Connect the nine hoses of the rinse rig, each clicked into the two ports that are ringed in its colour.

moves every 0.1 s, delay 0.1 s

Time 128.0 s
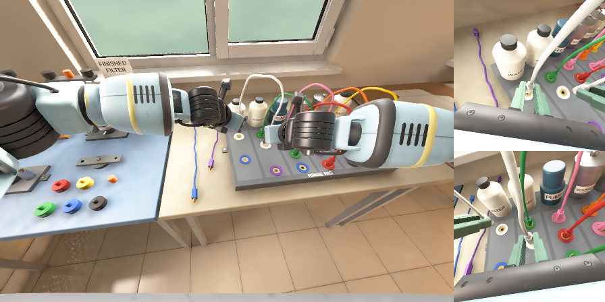C548 R538587344490568573599500514016e616539277 L515586356544568559580499440016e420533292 E500548

R502504502 L500505501
Le501497500
R500500500
Re498496501
hold
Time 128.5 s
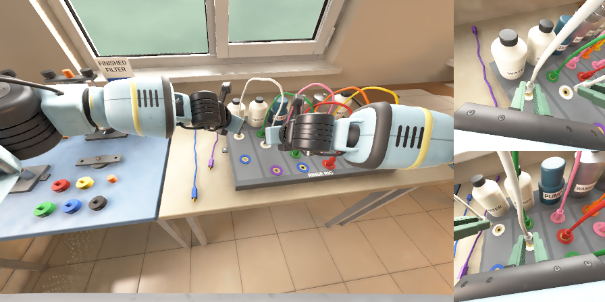C548 R539589345490568573599500514016e616540276 L515588356544568559580500440016e421533292 E500548

hold
R498503501499500501500 L502503500
R497506502 L503506500
R497509502499500501500 L504509500
R497510502499500501500 L504511499
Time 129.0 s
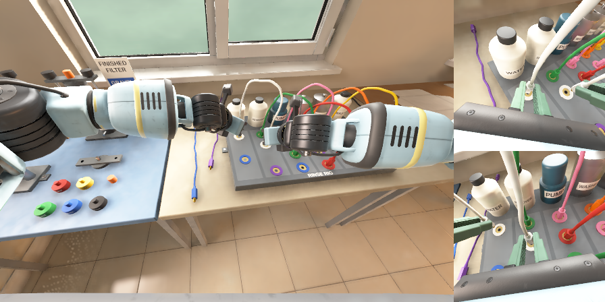C548 R538591345489569572599501514016e615540277 L515590356544568559580500440016e422534293 E500548

R497510501 L503511499
R498509500 L501509500
R500507500 L500507500500500501500
R500506500 L500506500
R500505500 L500505500
